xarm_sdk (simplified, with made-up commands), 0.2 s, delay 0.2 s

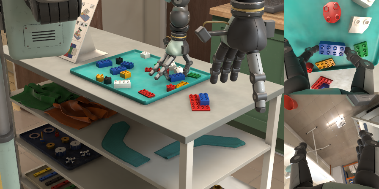R 383 -551 345, 0 0 -100, 0 100 0, 126, tips 0 -75 145, 23 74 147, 0 74 147, -23 74 147. L 586 321 27, -4 0 -100, 99 17 -4, 61, tips 0 41 145, 23 -101 130, 0 -38 147, -23 -101 130. Base. Camera -42 -1297 702, 26 88 -40, 96 -29 -1
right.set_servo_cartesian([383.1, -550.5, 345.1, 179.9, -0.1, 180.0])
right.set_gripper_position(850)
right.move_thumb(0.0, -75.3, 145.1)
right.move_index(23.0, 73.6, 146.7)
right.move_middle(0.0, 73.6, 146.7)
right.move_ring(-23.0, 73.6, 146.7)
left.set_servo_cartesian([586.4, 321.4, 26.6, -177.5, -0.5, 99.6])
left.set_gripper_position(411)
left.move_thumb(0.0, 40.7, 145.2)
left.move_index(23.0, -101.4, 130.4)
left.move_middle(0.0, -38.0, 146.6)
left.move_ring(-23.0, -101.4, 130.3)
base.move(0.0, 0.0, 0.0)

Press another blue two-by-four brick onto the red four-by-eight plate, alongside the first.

right.set_servo_cartesian([383.1, -550.6, 345.0, 179.9, -0.2, 180.0])
left.set_servo_cartesian([586.3, 321.3, 26.6, -177.5, -0.5, 99.6])
left.set_gripper_position(295)
left.move_thumb(0.0, 27.8, 143.2)
left.move_index(23.0, -93.8, 136.9)
left.move_middle(0.0, -16.8, 142.7)
left.move_ring(-23.0, -93.9, 136.8)
